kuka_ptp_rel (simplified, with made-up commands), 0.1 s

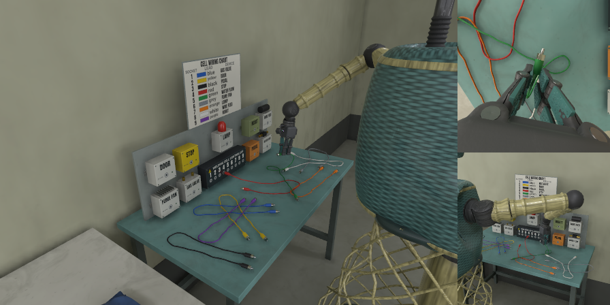R joints 111 61 43 113 -90 -54 -10, 650 -358 138, 4 9 -99, 84 -54 -1, 14. Torso joints 754. Base. Camera -26 971 775, 58 -71 -40, -79 -61 -3

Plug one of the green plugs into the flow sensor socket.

PTP_REL {A1 -0.45, A2 0.52, A3 0.18, A4 -2.25, A5 0.21, A6 -0.36, A7 4.87}
GRIP(0.0)
